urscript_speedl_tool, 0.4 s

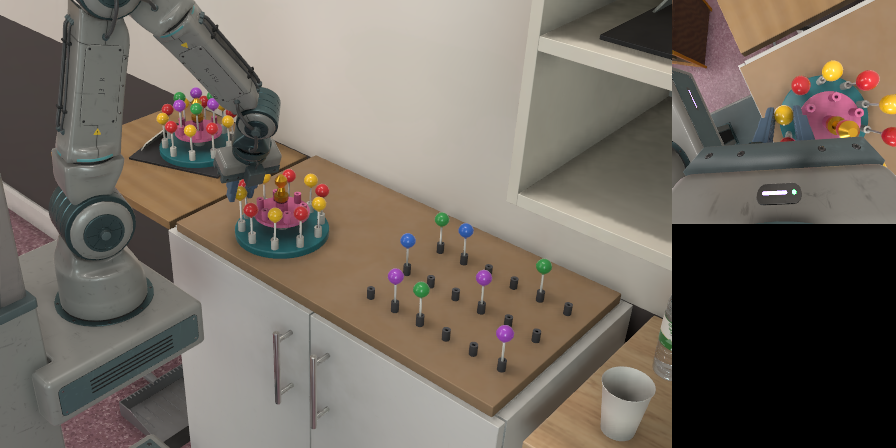R -171 855 1472, -21 91 36, 89 2 46, 26. Base. Camera 976, 1 53 85, 100 -1 0

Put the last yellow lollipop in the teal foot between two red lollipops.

speedl(in_tool([-0.009, 0.001, 0.020, 0.00, 0.00, 0.00]), a=5)
rq_move(207)
set_base([0.000, 0.000, 0.000])
